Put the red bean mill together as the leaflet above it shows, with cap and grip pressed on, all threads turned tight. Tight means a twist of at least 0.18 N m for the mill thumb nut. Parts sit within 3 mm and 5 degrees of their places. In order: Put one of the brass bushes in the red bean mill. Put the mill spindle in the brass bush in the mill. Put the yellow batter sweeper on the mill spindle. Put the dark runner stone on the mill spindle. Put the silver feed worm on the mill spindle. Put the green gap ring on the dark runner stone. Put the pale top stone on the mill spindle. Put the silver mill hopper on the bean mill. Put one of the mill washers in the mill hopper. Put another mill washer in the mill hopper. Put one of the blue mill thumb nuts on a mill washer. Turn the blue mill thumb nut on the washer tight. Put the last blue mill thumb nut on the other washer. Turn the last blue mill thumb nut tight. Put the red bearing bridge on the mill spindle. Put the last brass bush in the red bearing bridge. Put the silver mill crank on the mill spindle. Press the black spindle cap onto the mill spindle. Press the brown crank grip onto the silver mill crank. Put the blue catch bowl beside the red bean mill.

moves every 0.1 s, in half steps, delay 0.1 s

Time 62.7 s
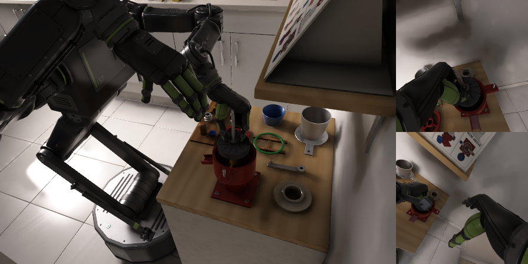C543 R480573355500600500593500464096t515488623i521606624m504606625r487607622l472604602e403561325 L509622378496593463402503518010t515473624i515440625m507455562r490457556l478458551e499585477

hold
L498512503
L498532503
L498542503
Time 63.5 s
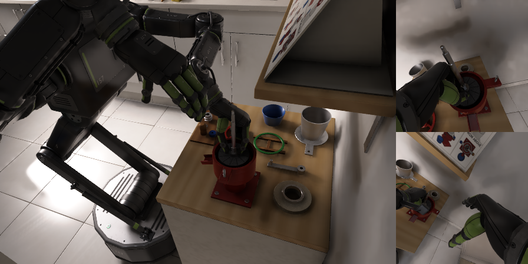C543 R480573355500600500593500464096t515488623i521606624m504606625r487607622l472604602e403561325 L509633378496593463402503518010t515473624i515440625m507455562r490457556l478458551e499590477

L499504504t500501500i500499500
Lt500503500i500497500
Lt499505500i499496500
Lt499507500i500490499m500501505r500502504l500502504
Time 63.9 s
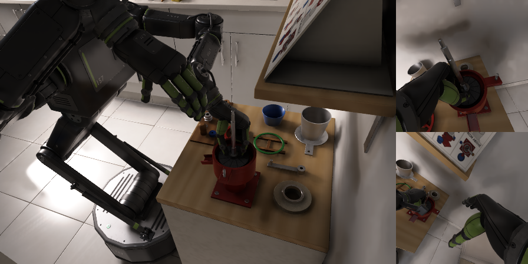C543 R480573355500600500593500464096t515488623i521606624m504606625r487607622l472604602e403561325 L509635378496593462402503518013t517474624i515437626m507455562r490457556l478458551e499592477

Lt498508500i500492500m500501504r500501504l500501503
Li500494500m500501508r500502507l501502506
Lt498506500m500501507r500500504l501501504
L498500503i500498500m500500506r500500503l500500503
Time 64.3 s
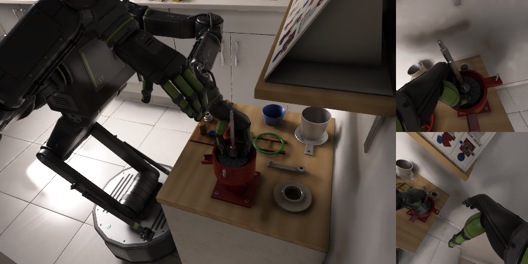C543 R480573355500600500593500464096t515488623i521606624m504606625r487607622l472604602e403561325 L510635378496593462402503518022t516480624i515429625m507457569r490459562l478460556e499592477

L498498503t499498500i500502499r500501503l500500503
Lt500489499i501509498m499500500r500501501l501500501
Lt501482497i502516496m500500497r500500498l501500498
L500498503t501481496i502516496r500500497
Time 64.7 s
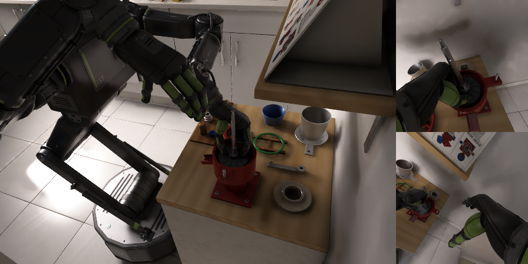C543 R480573355500600500593500464096t515488623i521606624m504606625r487607622l472604602e403561325 L509635378495593463402503518015t516475623i516434624m506457573r490460564l479461559e499592477

Lt499505501i498492502m500500502r500500502l500500502
Lt499507502i498490503m500500502r500500502l500500502
Lt499508502i498489502m500500502r500500502
Li500497500m500500501r500500502l500500501
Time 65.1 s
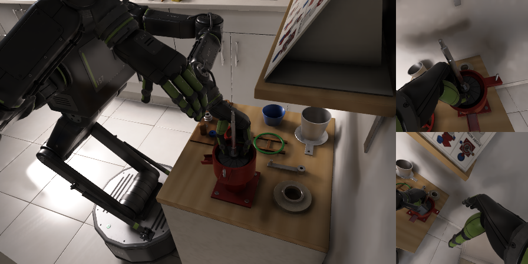C543 R480573355500600500593500464096t515488623i521606624m504606625r487607622l472604602e403561325 L510634378496593463402503518018t515476624i515430626m506457573r490460565l478461559e499592477

hold
L499500502i500502500r500500501
Li500501500
hold
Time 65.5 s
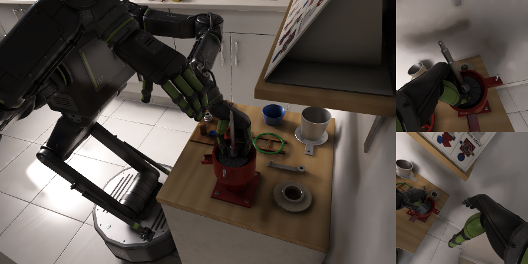C543 R480573355500600500593500464096t515488623i521606624m504606625r487607622l472604602e403561325 L510634378496593463402503518021t515479625i515428626m507457574r490460566l478461560e499591477

hold
Lt499500500
Lt499500499
L499498502t499503499i500497500
L499482502t499506499i500495500
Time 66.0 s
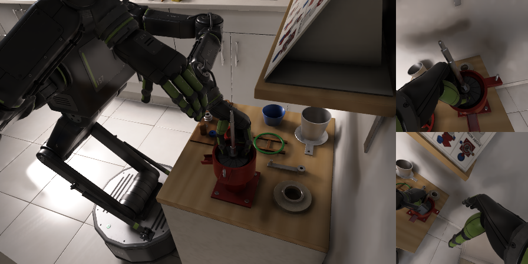C543 R480573355500600500593500464096t515488623i521606624m504606625r487607622l472604602e403561325 L510634378495593463402503518021t515479625i515429625m507457574r490460566l478461560e499591477

L499460504
L498456516500502500500t500502500
L496468532500506500500
L484484555499510502500t501499500e515490558
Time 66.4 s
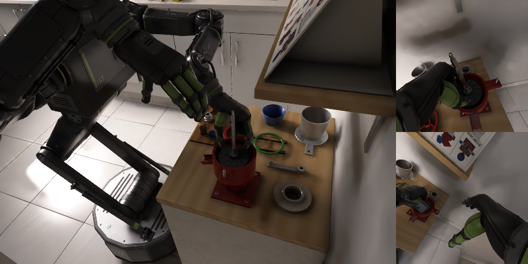C543 R480573355500600500593500464096t515488623i521606624m504606625r487607622l472604602e403561325 L509628380495593463402502519029t514484624i515424625m506457574r490460566l478461560e499589478

L472496576499514502500t501499500
L461508588502516501500
L456516591502518501500
L458526591500518503500
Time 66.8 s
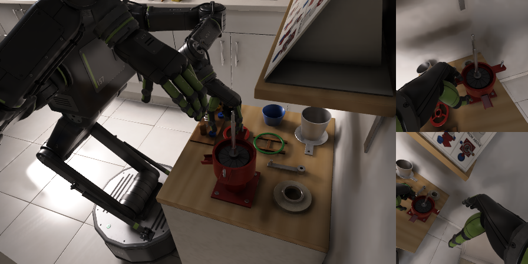C543 R480573355500600500593500464096t515488623i521606624m504606625r487607622l472604602e403561325 L503628395491593464404502529028t515483624i515424625m506457574r490460566l478461560e502588493

L468534591500516503500e494518597
L477540592502514501500e487516599
L482542593500516500500e478518605
L483546594500516503500e469518606
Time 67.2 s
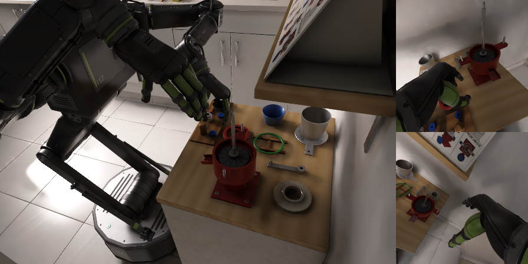C543 R480573355500600500593500464096t515488623i521606624m504606625r487607622l472604602e403561325 L497636415486593465408501540028t515483624i515424625m506457574r490460566l478461560e501592514

L486544594502514501500e462514606
L487544592500514500500e453508605
L488544591500514500500
L487546592502514501500
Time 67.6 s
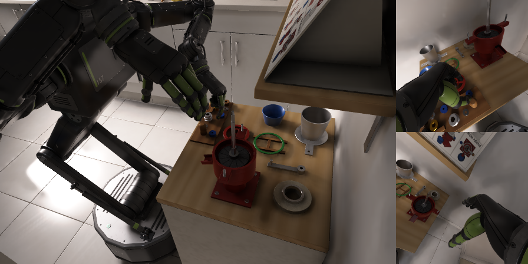C543 R480573355500600500593500464096t515488623i521606624m504606625r487607622l472604602e403561325 L494646435482593467413501550028t515483624i515424625m506457574r490460566l478461560e493595537

L487544589502514501500
L490534572500512500500
L493526554499508502500
L495514531
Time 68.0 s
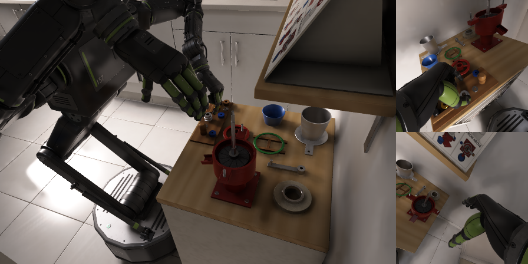C543 R480573355500600500593500464096t515488623i521606624m504606625r487607622l472604602e403561325 L492654452479593469418501558028t515483624i515424625m506457574r490460566l478461560e480595555

L498506513502502501500
hold
L500498500
hold
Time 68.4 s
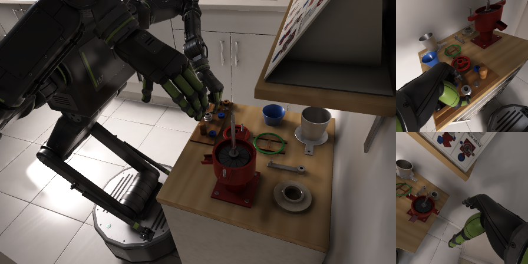C543 R480573355500600500593500464096t515488623i521606624m504606625r487607622l472604602e403561325 L492656454478593470419500559028t515483624i515424625m506457574r490460566l478461560e476594559

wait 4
L497498498
hold
hold
hold
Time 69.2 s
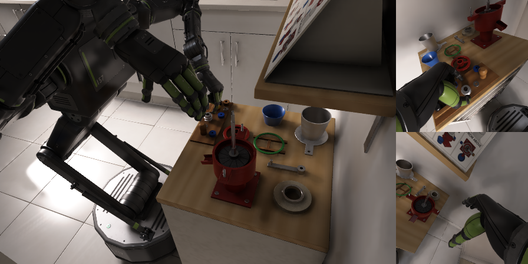C543 R480573355500600500593500464096t515488623i521606624m504606625r487607622l472604602e403561325 L491656454478593470419500559028t515483624i515424625m506457574r490460566l478461560e477594558

L501514498
L504528495
L502532497
L498528499
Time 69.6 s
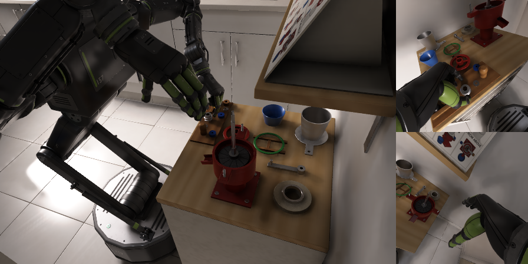C543 R480573355500600500593500464096t515488623i521606624m504606625r487607622l472604602e403561325 L492660453478593470419500559028t515483624i515424625m506457574r490460566l478461560e477596557

L497516500
L497504500
hold
Lt500495500i500505500
hold
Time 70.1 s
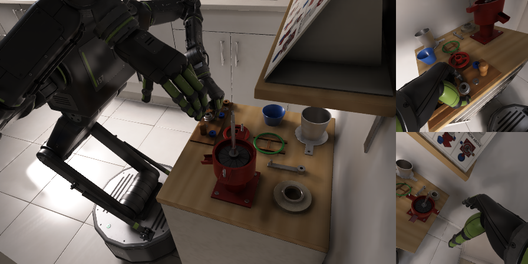C543 R480573355500600500593500464096t515488623i521606624m504606625r487607622l472604602e403561325 L492663453478593470419500559027t515483624i515424625m506457574r490460566l478461560e478597556

Li500505500
Lt500497500i500505500
Lt500497500i500505500
Lt500497500i500505500
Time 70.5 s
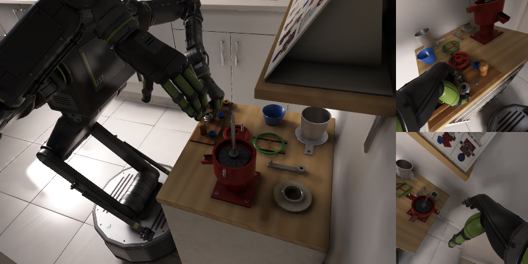C543 R480573355500600500593500464096t515488623i521606624m504606625r487607622l472604602e403561325 L492663453478593470419500559019t515478624i515431626m506457574r490460566l478461560e478597556

Lt500497500i500505500
Lt500496500i500506500
Lt500498500i500504499
Lt500494499i501507498m500500499r500500498l501500498
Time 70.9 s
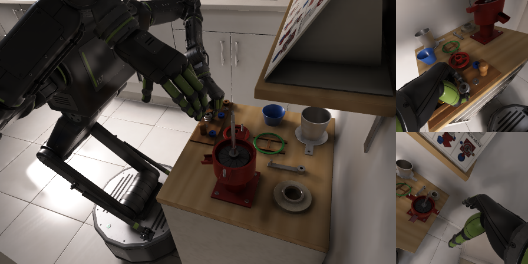C543 R480573355500600500593500464096t515488623i521606624m504606625r487607622l472604602e403561325 L492663453478593470419500559016t515476624i515434626m506457574r490460566l478461560e478597556

Lt501489497i502511496m500500497r500500497
Lr500500497l501500497
Lt500487497i501511497m500500497r500500497
Lm500500497r500500497l501500498
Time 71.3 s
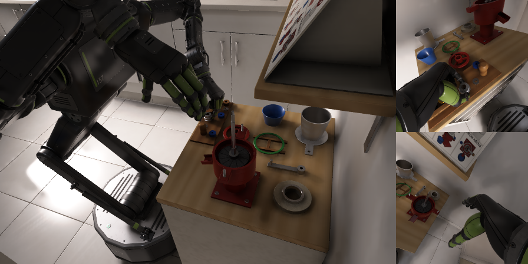C543 R480573355500600500593500464096t515488623i521606624m504606625r487607622l472604602e403561325 L492663453478593470419500559014t516476624i516436625m507457571r490460563l479461557e478597557

Lm500500497r500500497l501500498
Lt501488498i502512497m500500497r500500497l500500498
hold
L500496500m500500497r500499497l500500498
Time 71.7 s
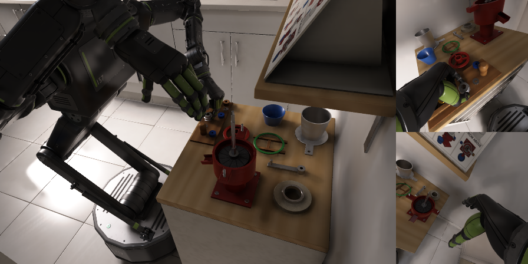C543 R480573355500600500593500464096t515488623i521606624m504606625r487607622l472604602e403561325 L492663453478593470419500559014t515475624i515435625m507457567r490460560l479461554e478597557

L500488500
L497478500m500500497l500499498
L497470500
L498468499m500499498r500499499l500499499
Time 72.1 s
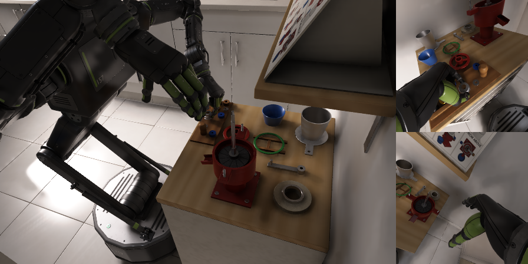C543 R480573355500600500593500464096t515488623i521606624m504606625r487607622l472604602e403561325 L492660453478593470419500559014t515475624i515435625m507457564r490459557l479460552e478597557

L503462490e510482493
L506450475
L509438450m500499500r499499499l500499499
L515428429
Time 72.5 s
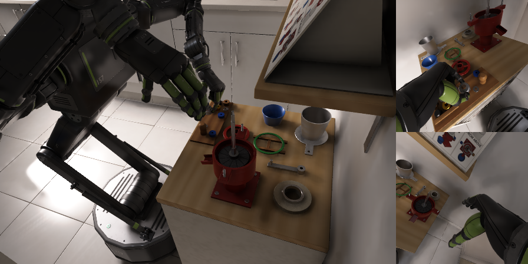C543 R480573355500600500593500464096t515488623i521606624m504606625r487607622l472604602e403561325 L493652450478593470419500559015t515475624i515435625m507456563r490458557l478459552e480593556

L516426420
L516426420
L516426420498502499500e547468425
L518424421e542460419
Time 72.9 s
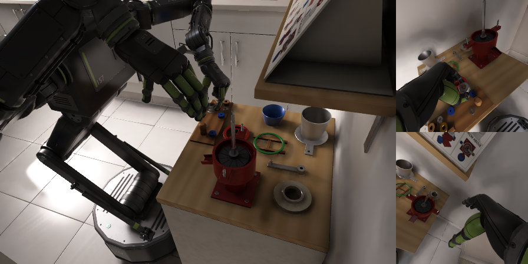C543 R480573355500600500593500464096t515488623i521606624m504606625r487607622l472604602e403561325 L497636433478593470419500559015t515475624i515435625m507455563r490458556l478458551e491590541

Re500502500 L518424421e536460420
L515426422e529462420
L517426423
L517426423
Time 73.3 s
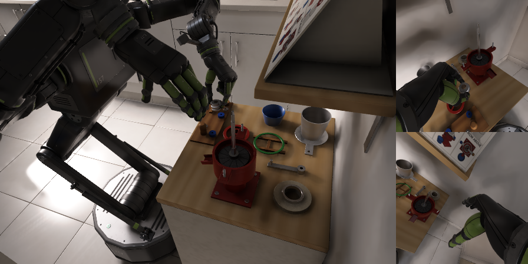C543 R480573355500600500593500464096t515488623i521606624m504606625r487607622l472604602e403561325 L501621416477593470420500560015t515475624i515435625m507455563r490458556l478458551e499581524

L517424423
L518424424
L517426426
L518426424e495460419
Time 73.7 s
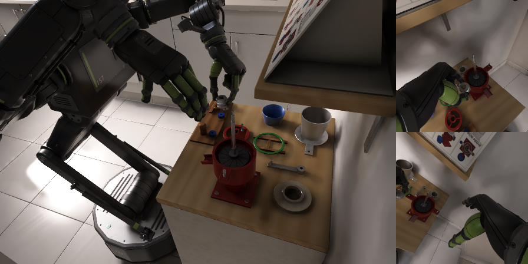C543 R480573355500600500593500464096t515488623i521606624m504606625r487607622l472604602e403561325 L505605399477593470420500560015t515475624i515435625m507455563r490458556l478458551e502573507

L520424425e487454419
L520428428e483462418
L516442437498500499500
L513460452
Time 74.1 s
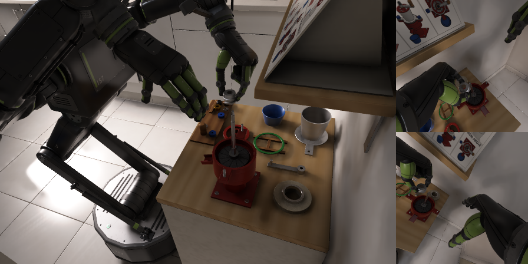C543 R480573355500600500593500464096t515488623i521606624m504606625r487607622l472604602e403561325 L509590382477593470420499560015t515475624i515435625m507455563r490458556l478458551e499564489

L509490474498500499500
L504514491
L502518501
L500508503
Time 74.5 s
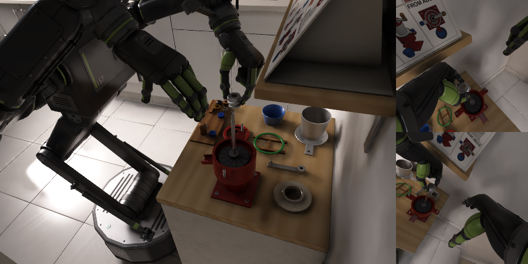C543 R480573355500600500593500464096t515488623i521606624m504606625r487607622l472604602e403561325 L510589376477593470420500560015t515475624i515435625m507455563r490458556l478458551e497564481

hold
hold
hold
hold
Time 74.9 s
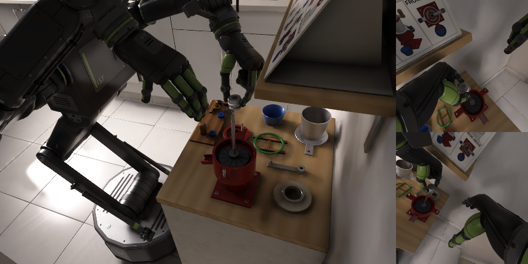C543 R480573355500600500593500464096t515488623i521606624m504606625r487607622l472604602e403561325 L510590376478593470420500560015t515475624i515435625m507455563r490458556l478458551e498564481

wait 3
L498496506
hold
hold
L499498504
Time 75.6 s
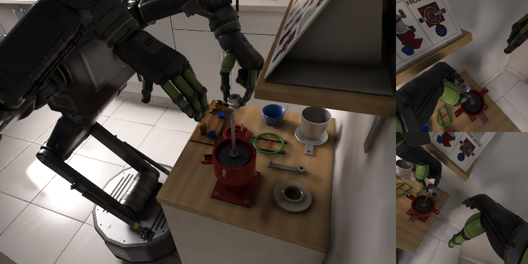C543 R480573355500600500593500464096t515488623i521606624m504606625r487607622l472604602e403561325 L510590377478593470420500560015t515475624i515435625m507455563r490458556l478458551e498564482

hold
L498500503
L495510504503500500500
L492520504506500499500
L492526504504502501500
L496530505
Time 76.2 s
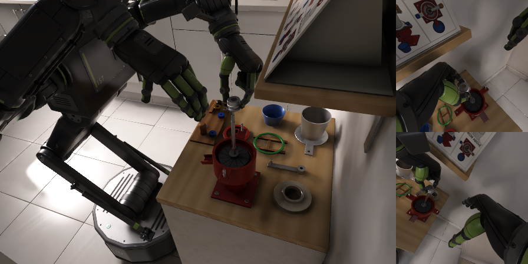C543 R480573355500600500593500464096t515488623i521606624m504606625r487607622l472604602e403561325 L510593377478593472420499560015t515475624i515435625m507455563r490458556l478458551e498565482

L500542503500508500500
L500554503500516500500e508532506
L499566502500520500500e508540506
L500570500500522500500e507546500
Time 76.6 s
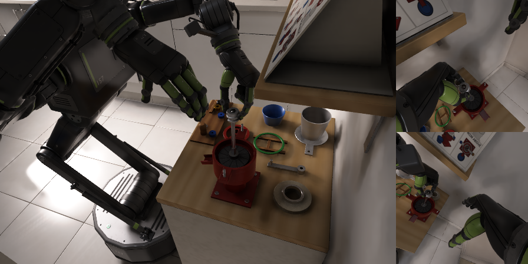C543 R480573355500600500593500464096t515488623i521606624m504606625r487607622l472604602e403561325 L509602377476594474424498565015t515475624i515435625m507455563r490458556l478458551e499570483

L500574500500524500500e506554502
L500568503498522499500e505548504
L499554502498514499500
L499538502500508500500
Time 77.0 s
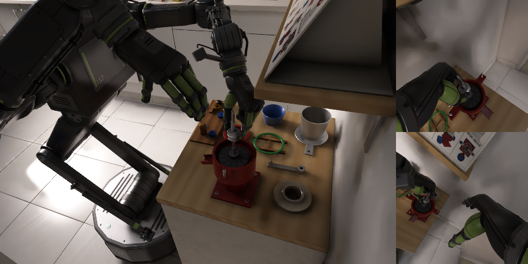C543 R480573355500600500593500464096t515488623i521606624m504606625r487607622l472604602e402561325 L509617377472594479436498577015t515475624i515435625m507455563r490458556l478458551e501580483

L498524503
L498516503
L499506502
hold
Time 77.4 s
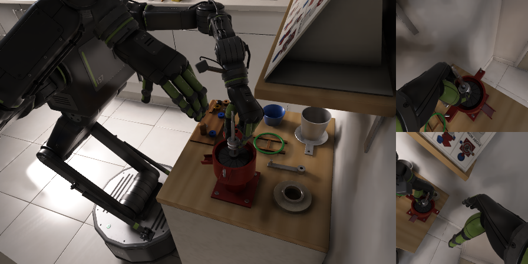C543 R480573355500600500593500464096t515488623i521606624m504606625r487607622l472604602e402561325 L509623377471593479439499579015t515475624i515435625m507455563r490458556l478458551e501584483

hold
L499506502500488500500
L497504500500480500500
L499500502500494500500
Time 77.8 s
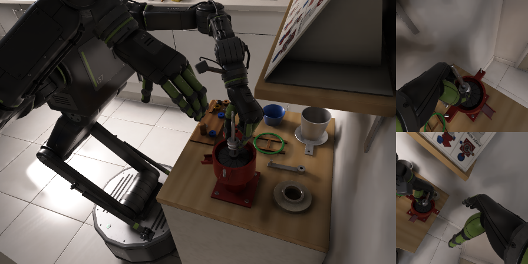C543 R480573355500600500593500464096t515488623i521606624m504606625r487607622l472604602e402561325 L509624377472593479437498577015t516475624i515435625m507455563r490458556l478458551e501584483

L502496504500516500500
L504496505500526500500
L501496506500524500500
L496496505500506500500
